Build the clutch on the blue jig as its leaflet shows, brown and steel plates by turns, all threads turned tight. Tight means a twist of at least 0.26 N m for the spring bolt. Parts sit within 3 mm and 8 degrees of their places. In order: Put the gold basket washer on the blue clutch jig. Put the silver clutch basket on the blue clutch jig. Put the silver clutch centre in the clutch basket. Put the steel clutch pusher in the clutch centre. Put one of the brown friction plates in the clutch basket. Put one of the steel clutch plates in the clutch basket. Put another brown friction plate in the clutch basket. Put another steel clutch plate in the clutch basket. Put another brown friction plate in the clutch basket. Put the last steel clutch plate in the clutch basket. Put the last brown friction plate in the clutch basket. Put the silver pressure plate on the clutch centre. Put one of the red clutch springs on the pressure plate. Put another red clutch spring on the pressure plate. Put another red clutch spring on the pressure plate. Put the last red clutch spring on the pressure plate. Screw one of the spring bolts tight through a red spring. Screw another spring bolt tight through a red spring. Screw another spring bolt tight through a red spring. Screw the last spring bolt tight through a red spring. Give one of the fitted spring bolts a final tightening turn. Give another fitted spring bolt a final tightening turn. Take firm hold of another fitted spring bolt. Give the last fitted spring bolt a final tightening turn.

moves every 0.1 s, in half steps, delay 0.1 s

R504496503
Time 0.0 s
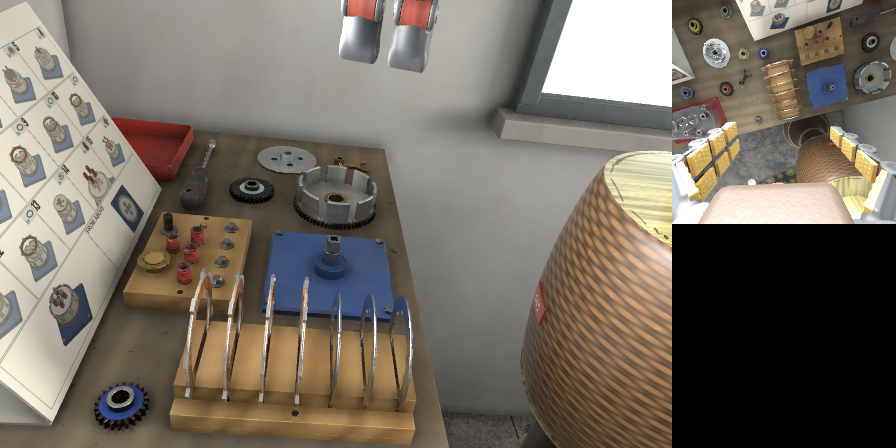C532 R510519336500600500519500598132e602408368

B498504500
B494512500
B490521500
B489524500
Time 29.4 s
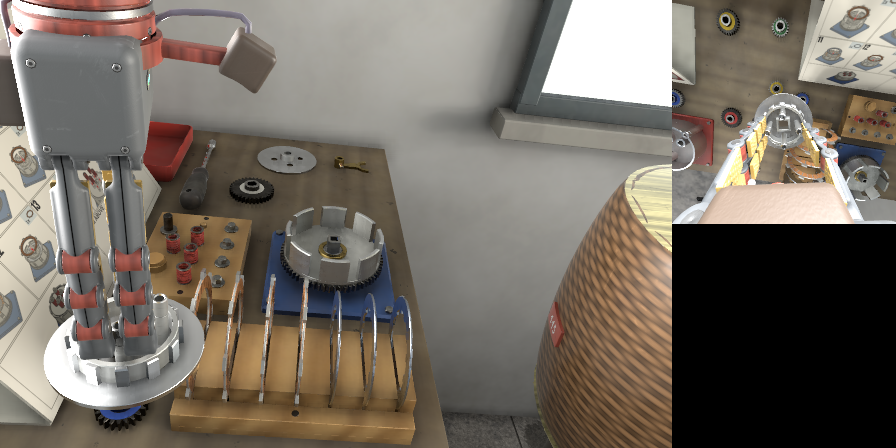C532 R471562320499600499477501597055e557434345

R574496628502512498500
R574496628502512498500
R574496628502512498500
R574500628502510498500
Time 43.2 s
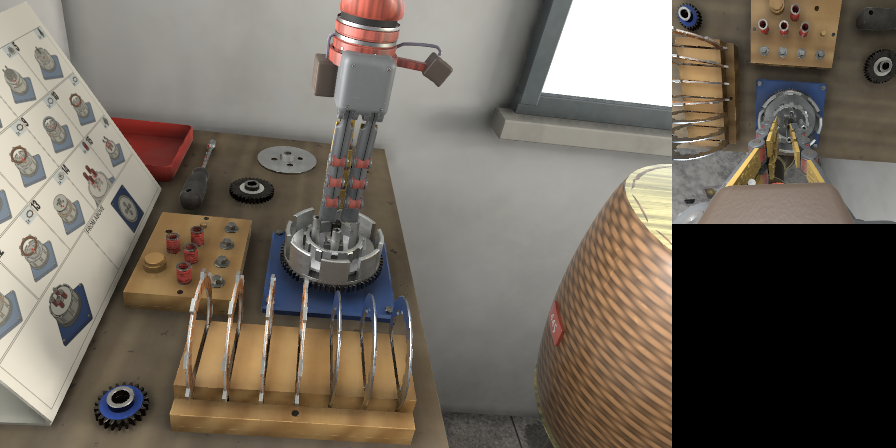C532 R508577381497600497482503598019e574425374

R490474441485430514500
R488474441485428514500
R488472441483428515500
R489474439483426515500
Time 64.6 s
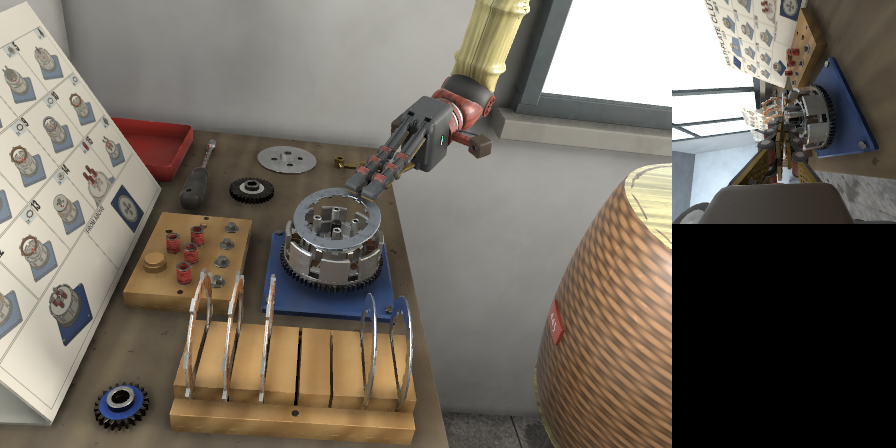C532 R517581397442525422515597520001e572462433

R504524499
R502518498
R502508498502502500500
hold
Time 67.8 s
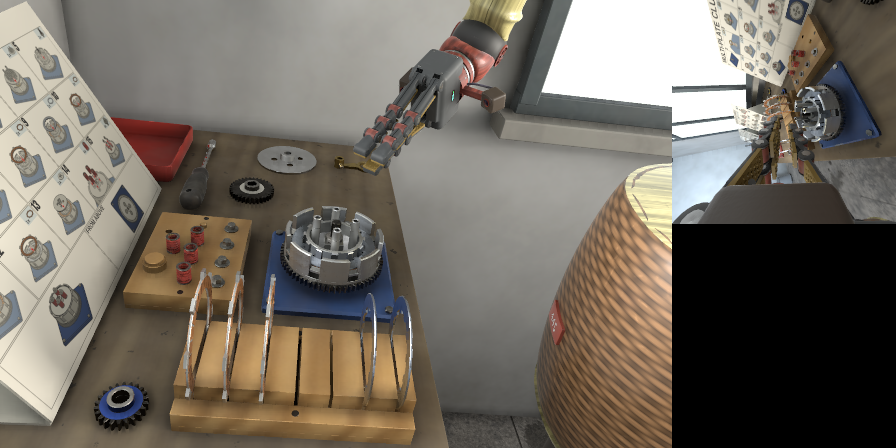C532 R518570398449538423517592534013e577445423

R475492449529454528500
R472492442535446533500
R470492442535442533500
R472490442535442533500
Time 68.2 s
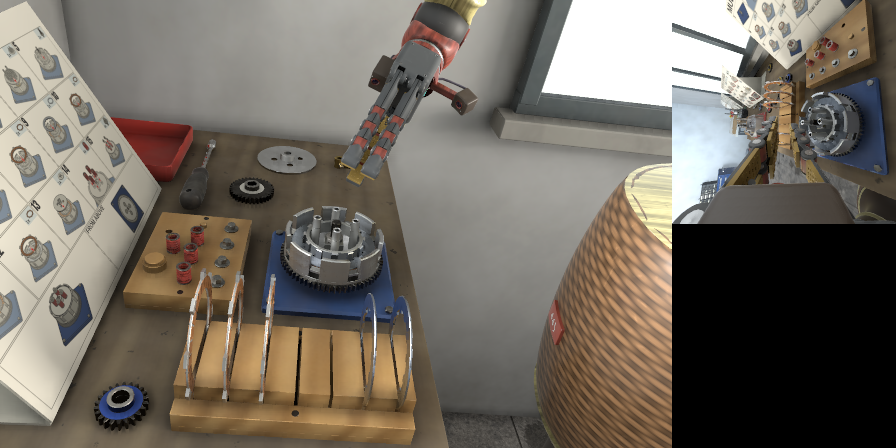C532 R513569389466546418487584552018e572443416

R472490442536442535500
R472492442536442535500
R472492442535442533500
R470490444535442533500
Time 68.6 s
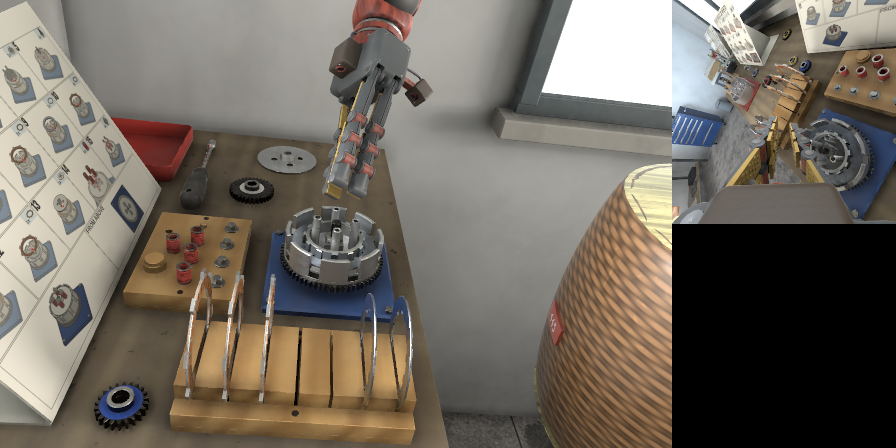C532 R506568376490563423441559555018e566438399

R470492444534442535500
R470494442534444535500
R470496440534444535500
R471498436535446533500
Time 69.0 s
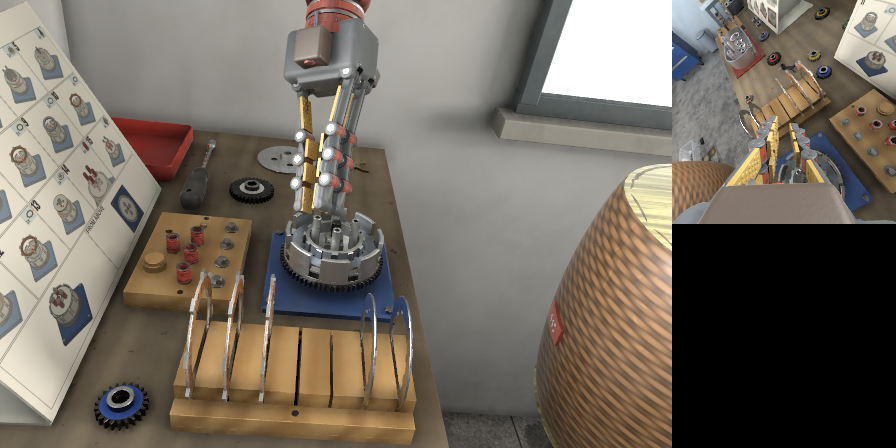C532 R499568364502579439411529535018e565433385

R472504434531448530500
R477508439527454527500
R481508448522464522500
R487506461515474517500
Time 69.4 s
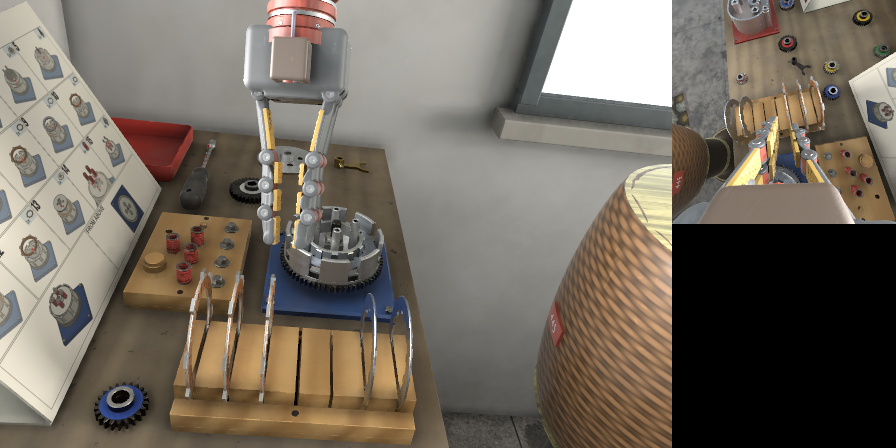C532 R494569352503590456401508509018e565431375

R493502474510482512500
R498500487505490507500
R501498496501496504500
hold
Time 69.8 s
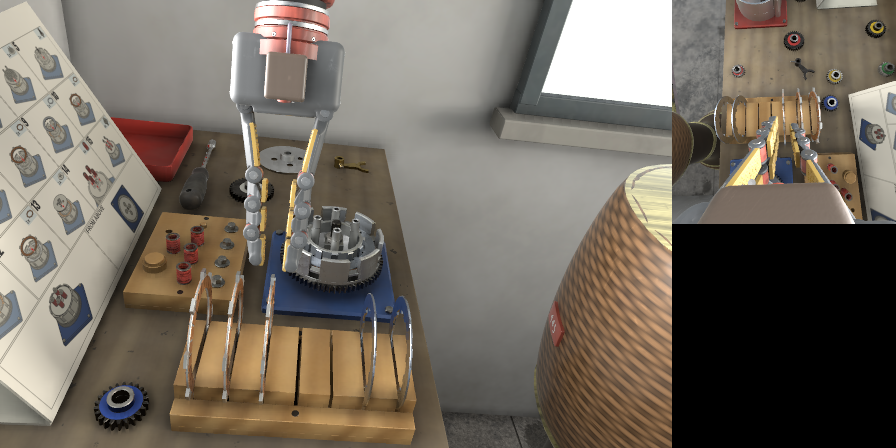C532 R492570347502593462400501497018e566431369

hold
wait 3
R505496505
hold
hold
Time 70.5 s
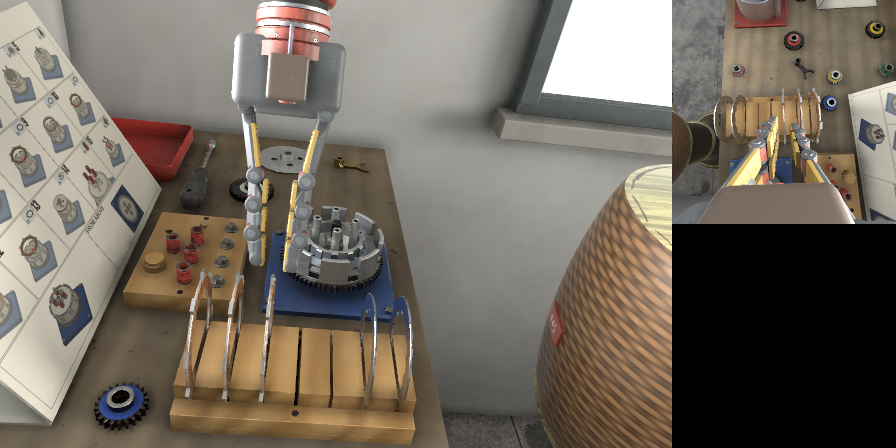C532 R493570348501592462400500497018e566431369

hold
R502502498
R502506498
R502510498
R500508498
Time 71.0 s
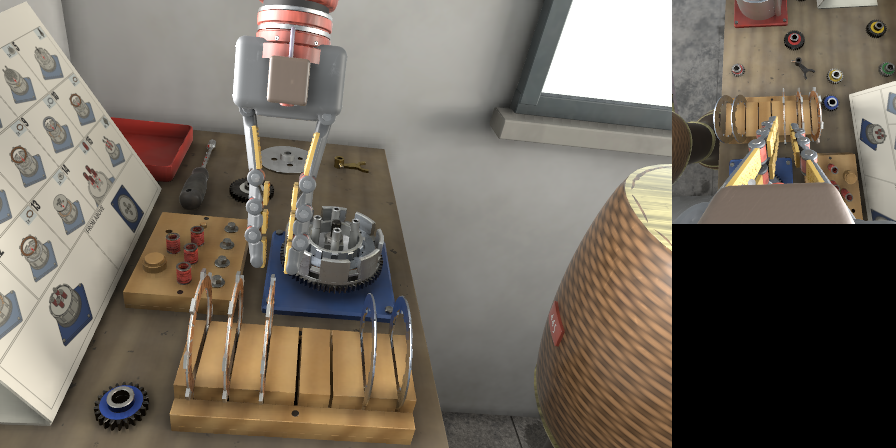C532 R493572347501592462400500497018e565432369

R503510496
R503510494
R503512494
R503512496
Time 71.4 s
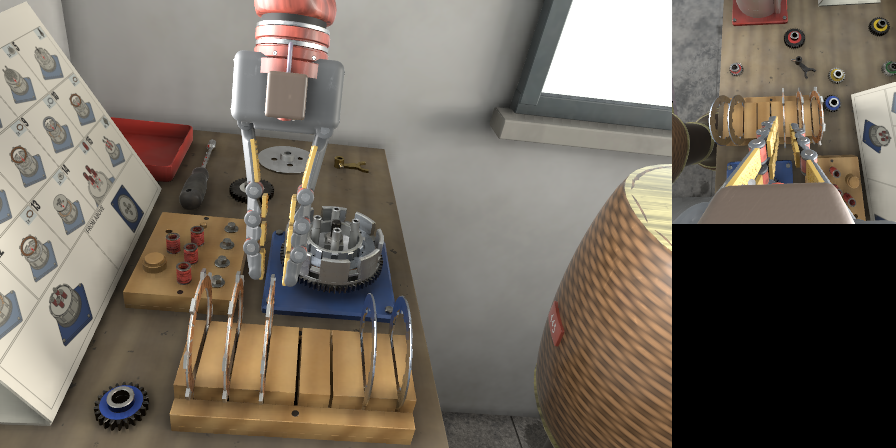C532 R493574346501592462400500497018e564433369

R503512496
R503510496
hold
Re480500498
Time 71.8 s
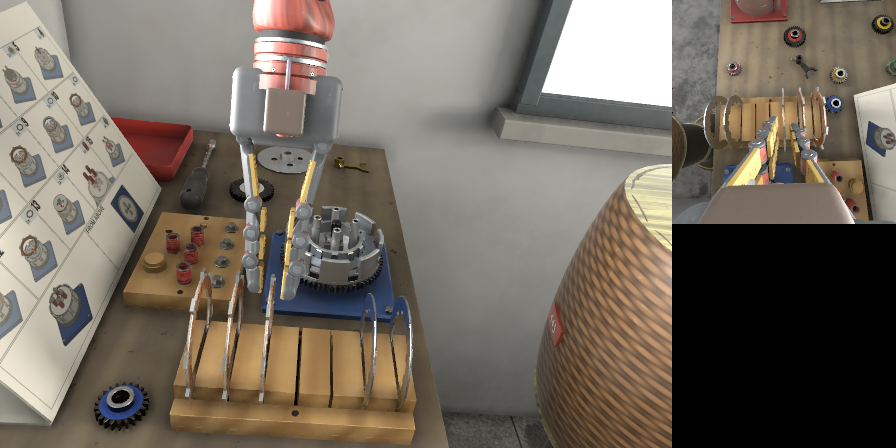C532 R493577345501592462400500497018e562434368

R502496500
R502498500500500500482
hold
hold
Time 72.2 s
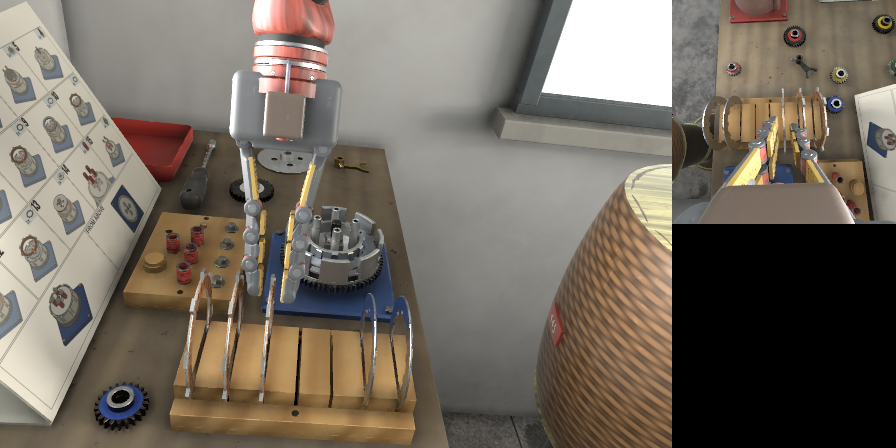C532 R493578345501592462400500497018e561434368

hold
hold
hold
hold
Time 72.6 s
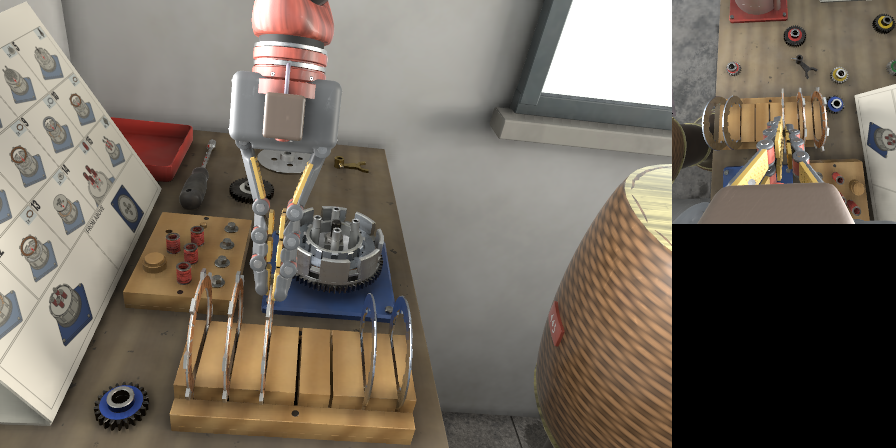C532 R493578345501592462400500497003e561434368

hold
R504472503
R504450503
R504436503
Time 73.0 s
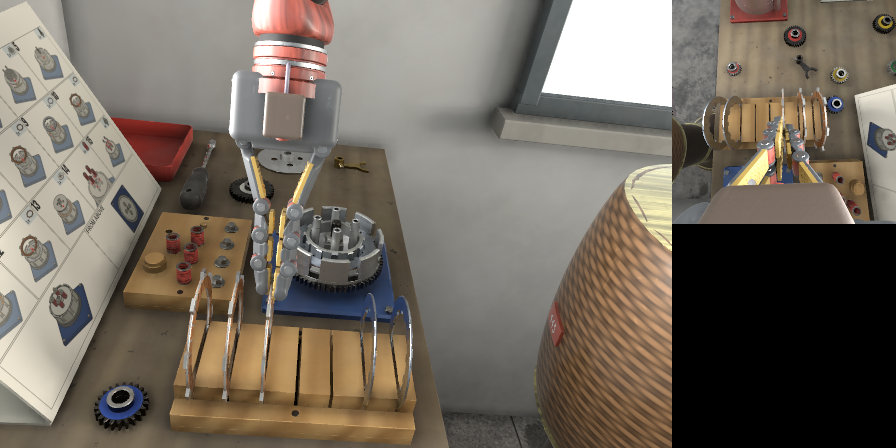C532 R493577345501592462400500497002e562433368

R503442505
R500448531497506495500
R497454558492510490500
R499454585486516485500
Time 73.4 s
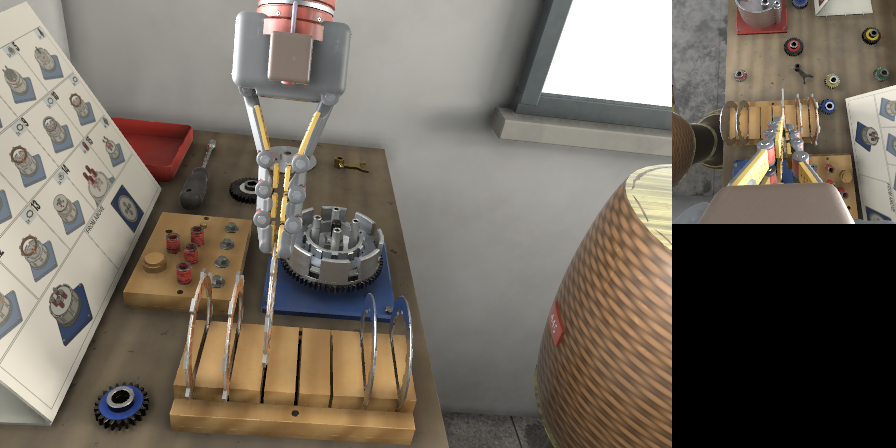C532 R493565347501592462400501499002e568428369

R501458596483522481500
R508474591477534471500
R514494578470544464500
R520512567467548459500
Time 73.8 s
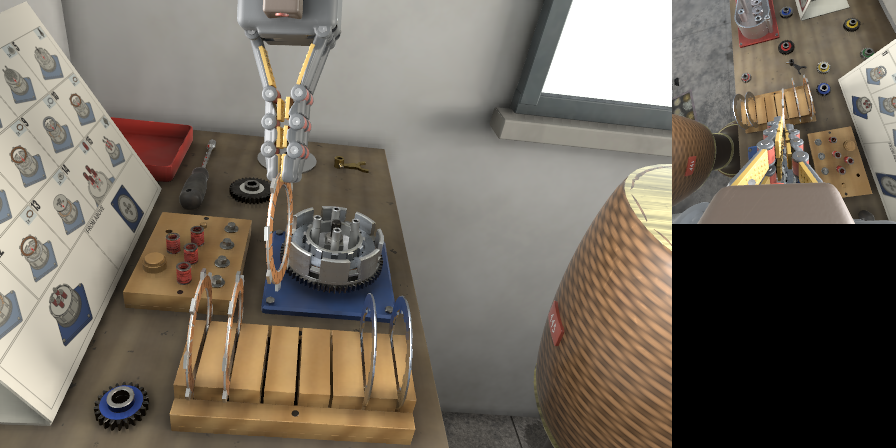C532 R492557365506586450402515514002e566429380

R525518562465550459500
R530522558463552457500
R532522559463554457500
R534524557463552457500
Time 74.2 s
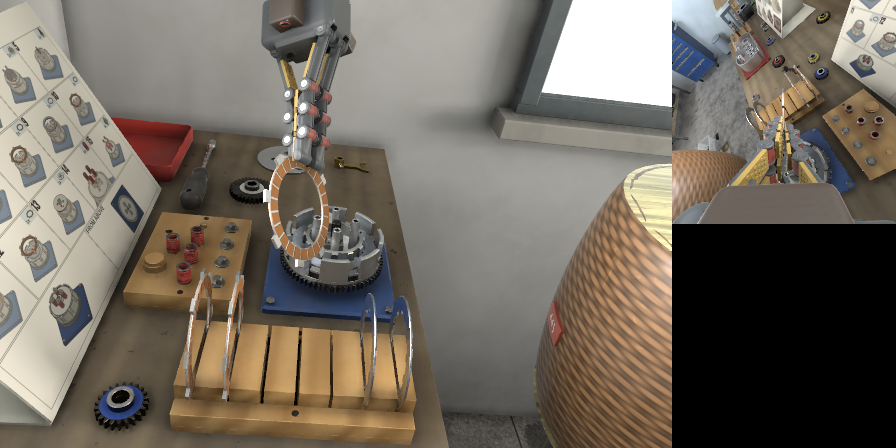C532 R497561378507569428421548538002e560438396

R537524554463552457500
R540524548463552457500
R540524546463552459500
R539526540464550461500
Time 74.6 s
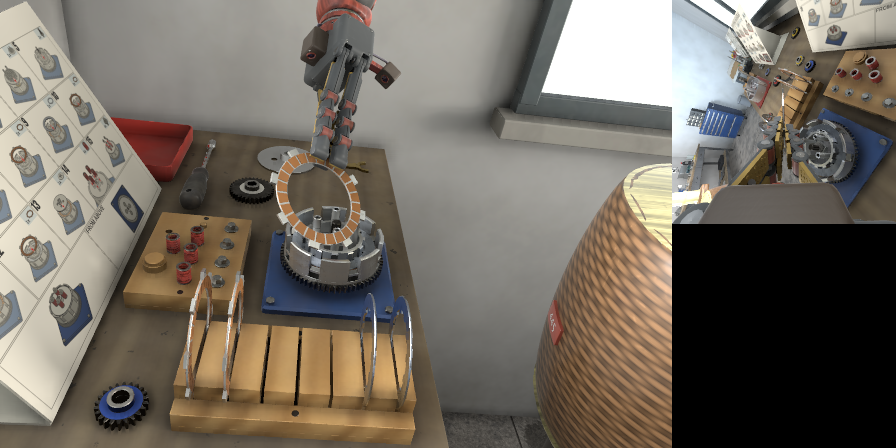C532 R504566389495547412458579545002e559449413

R536530535468546462500
R532532526474540467500
R529536520477532471500
R520536512483524481500
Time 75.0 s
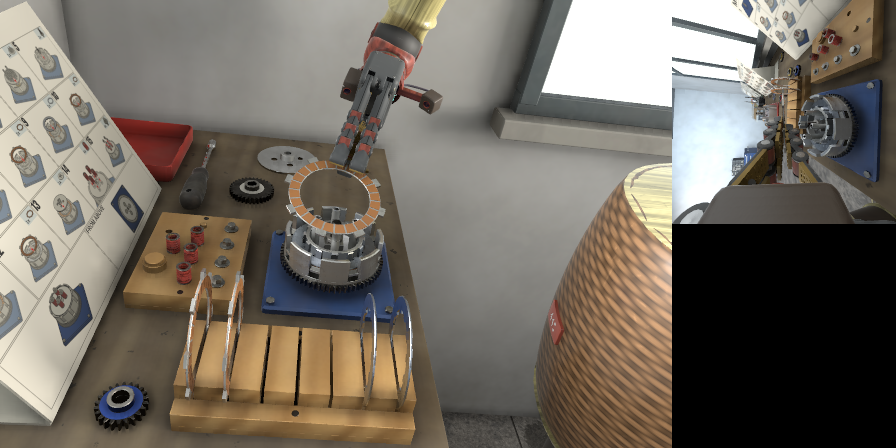C532 R511573397474530408495595532002e563458427

R513534506490516486500
R508530501495508493500
R504522499
R502512498
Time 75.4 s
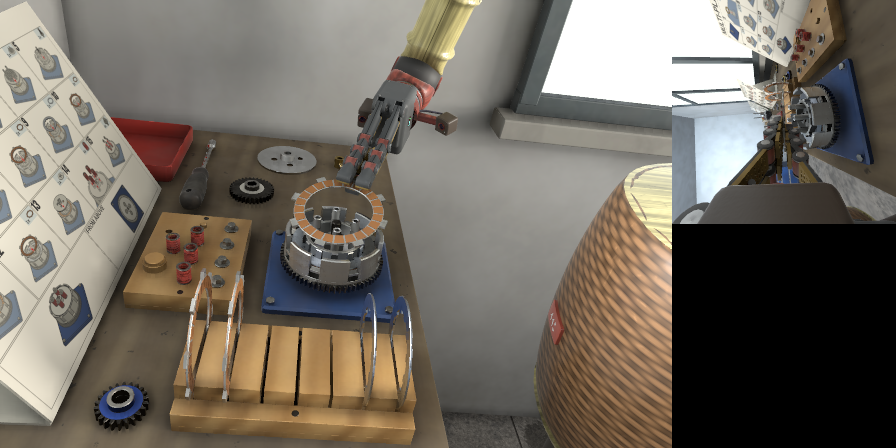C532 R514581399466524409509597522002e564467433

hold
hold
hold
hold
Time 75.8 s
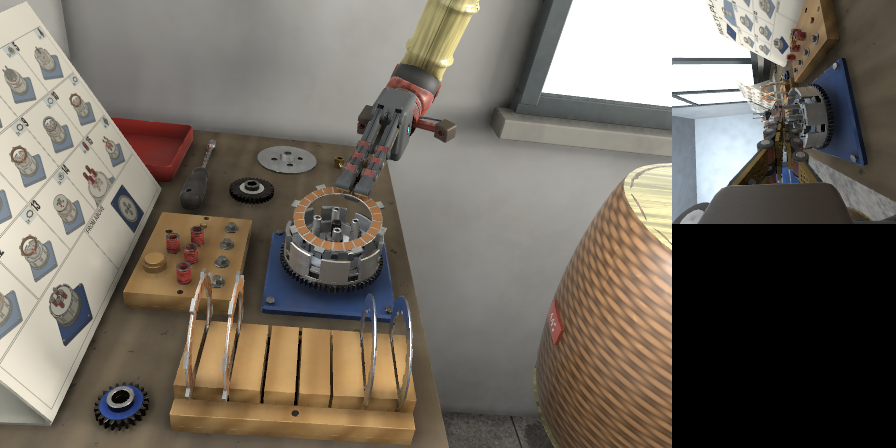C532 R514582399466524409509597523002e564467433

hold
R501498496
R499496494
hold
hold
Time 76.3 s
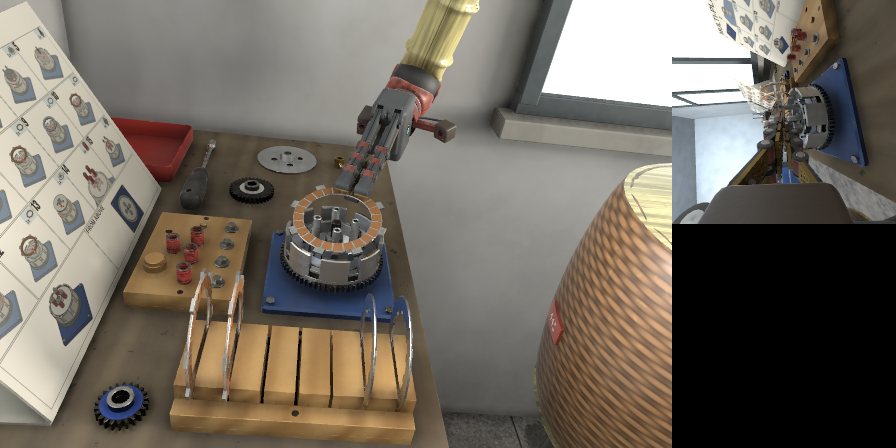C532 R514582399466524409509597523002e564467433

R502498498
R502500498
R504508499500502500500
R504518499
R504522499500502500500
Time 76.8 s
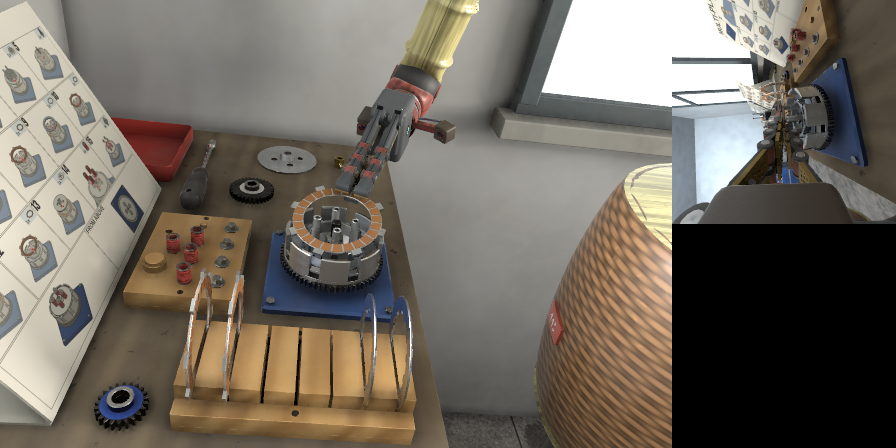C532 R514583399465524409509597523002e563467433

R502518498
R502510498
Re493500505
hold
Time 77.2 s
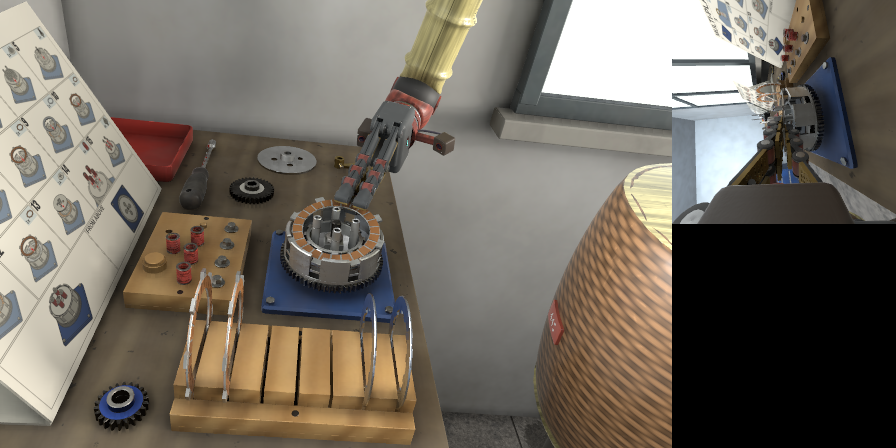C532 R514587399465524410509597522002e563471435

hold
R502496498502500500510
R502496498502500500507
hold
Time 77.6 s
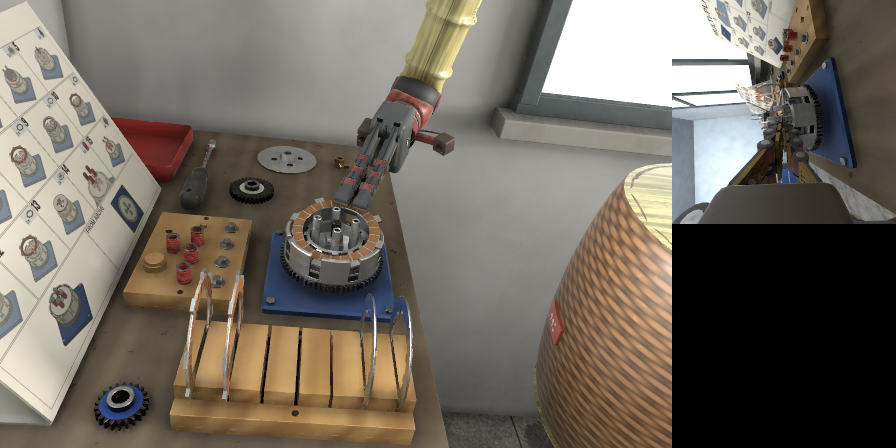C532 R514587399464525410509597523002e563470435

R502498498500500500500
hold
hold
hold
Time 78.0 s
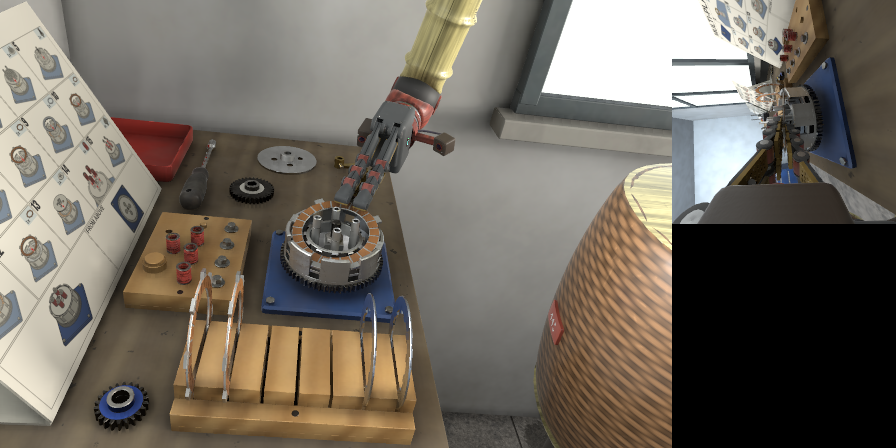C532 R514587399464525410509597523007e563471435

hold
R500498498
R505498507
R509496516
